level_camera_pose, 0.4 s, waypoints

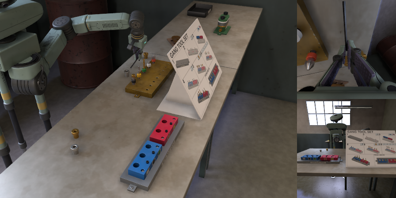R -61 711 1462, 0 94 35, -85 -18 49, 3. Base. Camera 767, -1 56 83, 100 1 0
R485678615500594535415482549003 B500500500

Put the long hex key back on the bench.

R485684618501594535414483548000
